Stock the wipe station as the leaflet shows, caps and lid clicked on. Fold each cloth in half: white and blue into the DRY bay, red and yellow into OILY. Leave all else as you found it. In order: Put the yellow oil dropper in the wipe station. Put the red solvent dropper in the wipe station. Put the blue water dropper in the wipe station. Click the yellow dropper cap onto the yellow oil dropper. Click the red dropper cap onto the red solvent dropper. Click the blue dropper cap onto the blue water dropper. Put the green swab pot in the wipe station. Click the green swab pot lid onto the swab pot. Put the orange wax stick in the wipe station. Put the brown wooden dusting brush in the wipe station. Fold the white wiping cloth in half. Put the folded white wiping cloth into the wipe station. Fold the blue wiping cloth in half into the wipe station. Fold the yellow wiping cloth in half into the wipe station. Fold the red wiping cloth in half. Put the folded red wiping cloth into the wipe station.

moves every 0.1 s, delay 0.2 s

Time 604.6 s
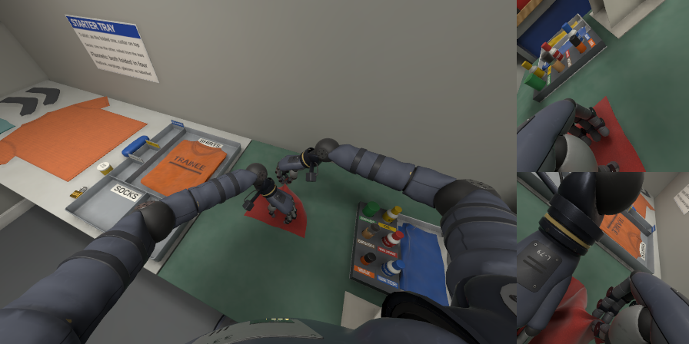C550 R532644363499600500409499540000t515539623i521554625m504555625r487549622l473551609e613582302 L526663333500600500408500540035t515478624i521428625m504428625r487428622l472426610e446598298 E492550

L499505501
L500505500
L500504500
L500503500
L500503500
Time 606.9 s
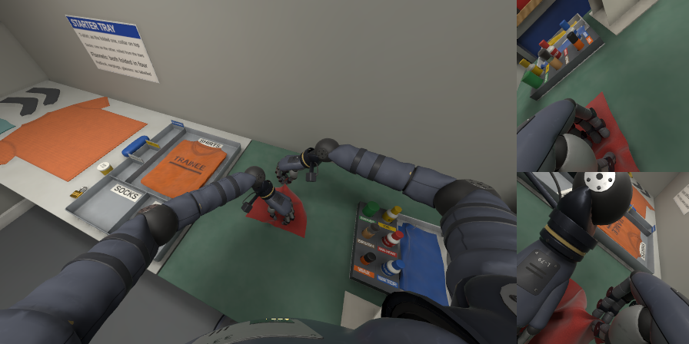C550 R532644363499600501409499540000t515539623i521554625m504555625r487549622l473551609e613582302 L526667334501600499408502540009t517458620i521435624m504434624r487434622l472431610e447600297 E492550

L498503500t500494498i500509498
L498504500t500495499m500503500r500504500l500504500
Lt500498500i500508499l500503500
Lt499500501i500507499m500501501r500503500l500503500
Lt499502502i500505499l500503500
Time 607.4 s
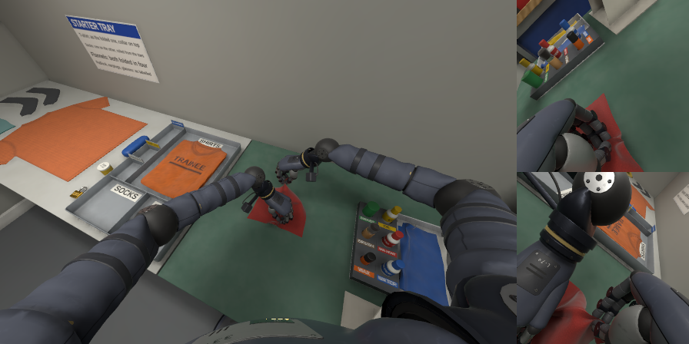C550 R532644363499600501409499540000t515539623i521554625m504555625r487549622l473551609e613582302 L526667334502600499408502540000t517454619i521440624m504440623r487440622l472438610e447600297 E492550

Lt499505503i500504500m500500501r500503500
Lt499506503i500502500l500502500
Lt499506503r500502500l500502500
Lt499505502r500502500
Lt499504501i500500501
Lt500503501m500500501l500501500
Lt500499500i500502500
